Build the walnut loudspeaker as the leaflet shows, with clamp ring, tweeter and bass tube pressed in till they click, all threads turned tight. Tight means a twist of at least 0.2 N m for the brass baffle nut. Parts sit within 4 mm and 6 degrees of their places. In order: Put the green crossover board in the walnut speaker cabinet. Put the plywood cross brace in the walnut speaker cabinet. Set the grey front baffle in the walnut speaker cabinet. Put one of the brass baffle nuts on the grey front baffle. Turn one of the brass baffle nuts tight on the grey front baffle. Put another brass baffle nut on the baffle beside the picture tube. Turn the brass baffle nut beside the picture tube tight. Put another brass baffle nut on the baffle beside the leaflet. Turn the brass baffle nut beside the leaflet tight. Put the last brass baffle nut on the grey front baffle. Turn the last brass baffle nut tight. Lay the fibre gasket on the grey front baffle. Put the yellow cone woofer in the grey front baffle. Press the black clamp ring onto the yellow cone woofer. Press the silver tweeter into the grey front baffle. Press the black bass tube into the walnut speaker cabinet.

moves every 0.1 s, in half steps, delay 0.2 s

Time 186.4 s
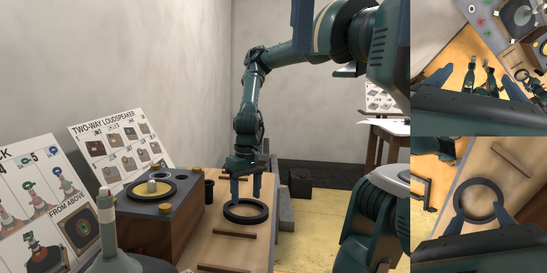C513 R526592441500600500413500451064e544495500 L529496320500600500463500593110e579459266

hold
R498512501500502500500
R499524503500504500500
R501526502
R500520500500502500500
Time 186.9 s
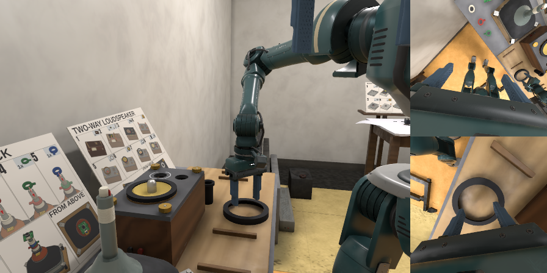C513 R526594441500600500412500452064e544496500 L529496320500600500463500593110e579459266

R500516500e494504496
R500512500e494502496
Re496502497
R500502500
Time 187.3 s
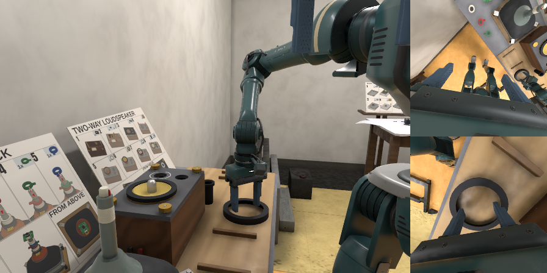C513 R525598441500600500412500453064e542498499 L529496320500600500463500593110e579459266

hold
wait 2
R500500500500498500540
R500500500500496500540
R500500500500496500540
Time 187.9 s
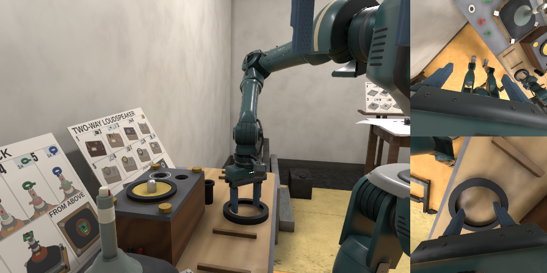C513 R525598441500600500412500453064e542498499 L529496320500600500463500593110e579459266

R500500500500498500534
hold
hold
hold
